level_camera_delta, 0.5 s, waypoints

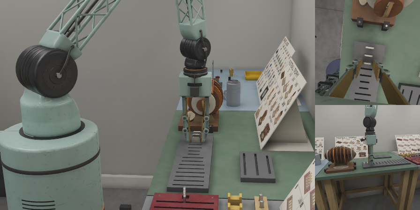R 125 671 1772, 0 100 0, 99 0 -14, 44. Base. Camera 700, -1 29 96, 100 3 0

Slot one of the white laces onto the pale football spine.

R500499500501500499460 B501500500
